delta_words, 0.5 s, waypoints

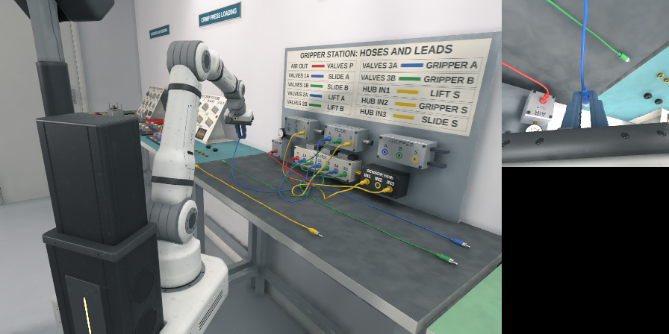R -33 257 1284, 13 87 48, -96 0 27, 11. Base. Camera 408, 1 30 95, 100 -2 0

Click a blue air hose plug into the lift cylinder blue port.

R right 121 up 40 near 10 cw 33 close 11
